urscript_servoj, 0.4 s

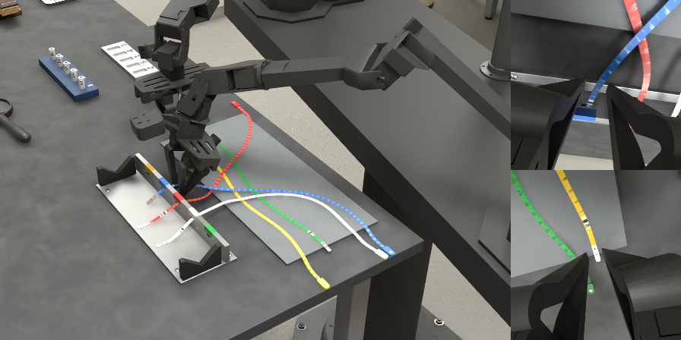R joints 43 51 56 0 74 124, 469 -93 35, 0 0 -100, 99 16 -1, 16. L joints 44 54 53 -15 62 54, 527 80 25, 31 2 -95, -7 100 0, 24. Camera 842 1137 859, -32 -74 -59, -92 39 1
servoj([0.7451, 0.8844, 0.9733, 0.0009, 1.2893, 2.1590]) # right
rq_move(192) # right
servoj([0.7735, 0.9487, 0.9200, -0.2660, 1.0777, 0.9435]) # left
rq_move(162) # left

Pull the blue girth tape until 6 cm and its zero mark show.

rq_move(191) # right
servoj([0.7813, 0.8541, 1.0983, -0.2547, 0.9603, 0.8316]) # left
rq_move(255) # left
